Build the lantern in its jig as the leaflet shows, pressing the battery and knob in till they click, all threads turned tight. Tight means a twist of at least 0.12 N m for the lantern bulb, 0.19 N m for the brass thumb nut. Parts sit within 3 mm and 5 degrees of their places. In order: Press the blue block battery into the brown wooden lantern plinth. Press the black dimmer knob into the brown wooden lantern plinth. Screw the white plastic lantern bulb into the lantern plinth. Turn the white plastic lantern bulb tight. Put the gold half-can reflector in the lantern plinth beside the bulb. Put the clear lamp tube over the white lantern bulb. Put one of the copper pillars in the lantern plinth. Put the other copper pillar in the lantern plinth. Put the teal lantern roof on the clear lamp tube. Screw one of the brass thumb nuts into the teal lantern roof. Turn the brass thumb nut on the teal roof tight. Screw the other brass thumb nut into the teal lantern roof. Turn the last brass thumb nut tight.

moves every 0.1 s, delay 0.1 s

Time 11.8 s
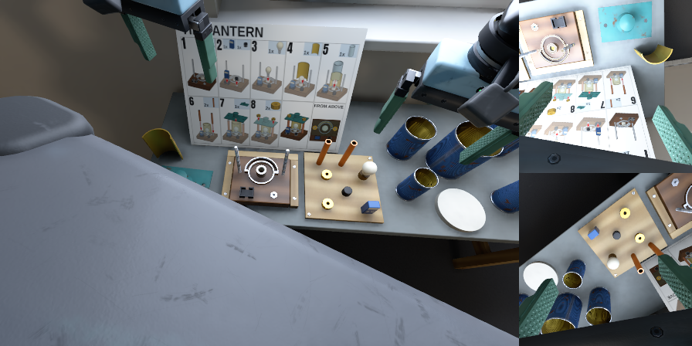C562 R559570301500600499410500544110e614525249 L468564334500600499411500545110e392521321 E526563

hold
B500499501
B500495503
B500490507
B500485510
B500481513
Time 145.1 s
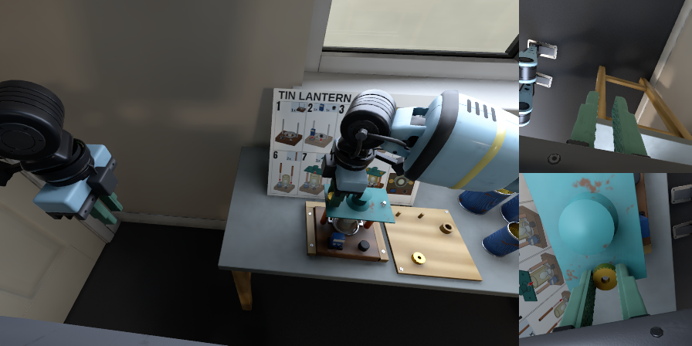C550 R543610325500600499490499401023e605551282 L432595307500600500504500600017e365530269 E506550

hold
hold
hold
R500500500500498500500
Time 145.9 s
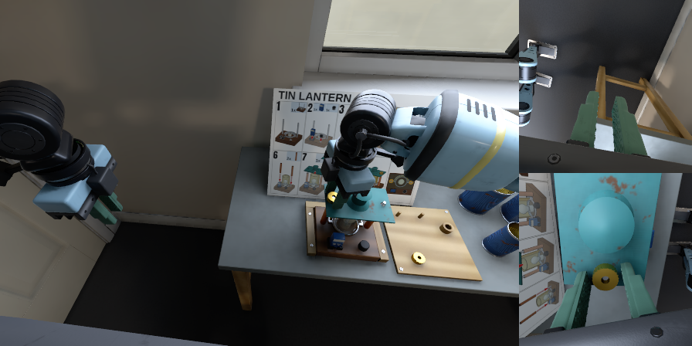C550 R543610325500600499525499403034e605551282 L432595307500600500504500600017e365530269 E506550

R500500500500442500500
R500500500500441500500
R500500500500440500500
R500500500500440500500
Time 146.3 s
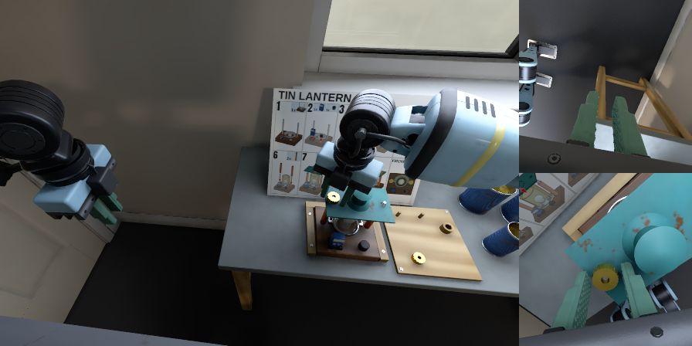C550 R543610325500600498589499455034e605549283 L432595307500600500504500600017e365530269 E506550

R500500500500440500500e500494501
R500500500500440500500
R500500500500439500500
R500500500500439500500
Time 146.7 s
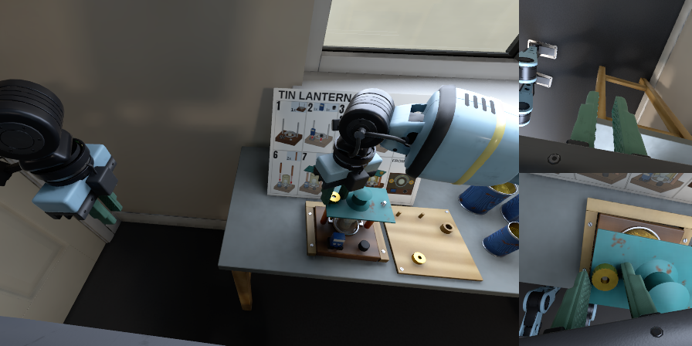C550 R543609325501600498591500541034e605547283 L432595307500600500504500600017e365530269 E506550

R500500500500440500500
R500500500500440500500e500495500
R500500500500440500500
R500500500500440500500
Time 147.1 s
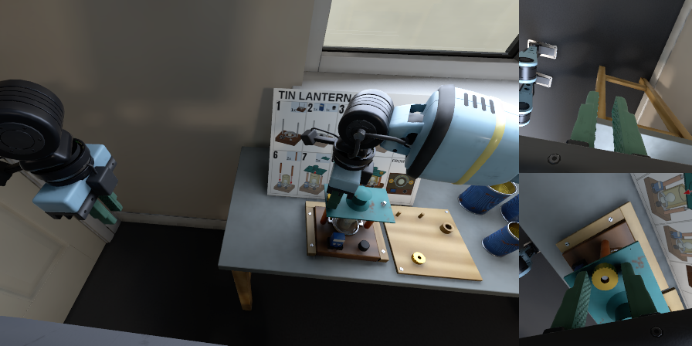C550 R543610325501600499514500599034e605546283 L432595307500600500504500600017e365530270 E506550

R500500500500440500500
R500500500500440500500
R500500500499439500500
R500500500499440500500e501495500
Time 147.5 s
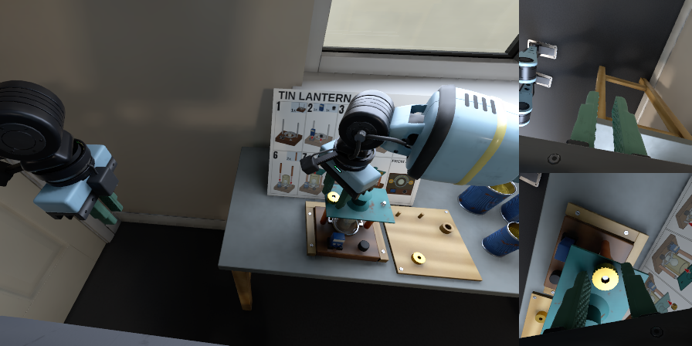C550 R543610325501600500432501573034e605546283 L432596307500600500504500600017e365530270 E506550

R500500500500441500500
R500500500500442500500
R500500500500442500500
R500500500500442500500
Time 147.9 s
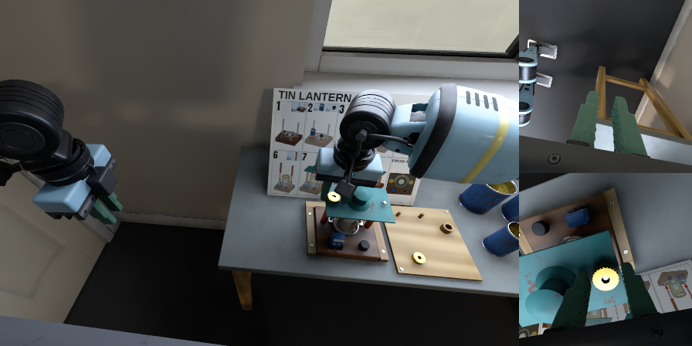C550 R543610325500600500400500506034e605545283 L432595307500600500504500600017e365530269 E506550

R500500500500449500500
R500500500500459500484e500496500
R500500500500473500500
hold
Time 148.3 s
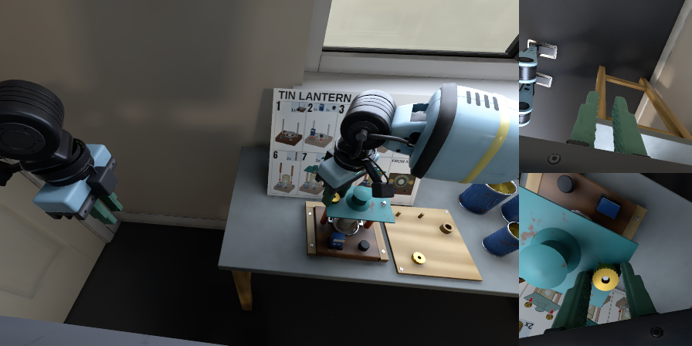C550 R543610325500600500419500441026e605544283 L432595307500600500504500600017e365530269 E506550

R500500500500498500500
hold
R500500500500512500493
R500500500500531500504
